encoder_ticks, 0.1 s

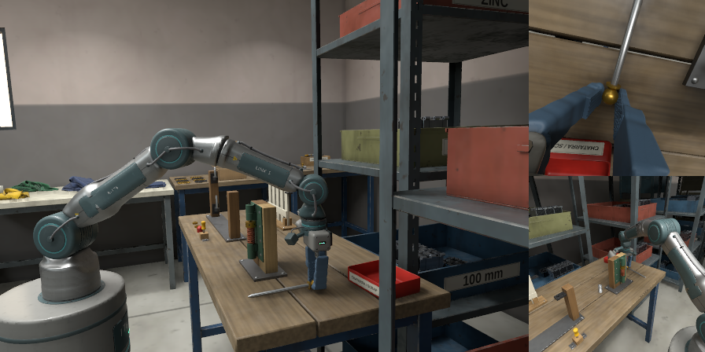R joints 14 50 64 0 66 -19, 707 -175 15, 0 0 -100, -9 100 0, 22. Torso joints 24. Camera 469 -1078 415, 12 99 -12, 99 -13 -3
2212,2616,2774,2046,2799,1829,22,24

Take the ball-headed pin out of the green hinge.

2212,2617,2780,2047,2788,1828,0,24
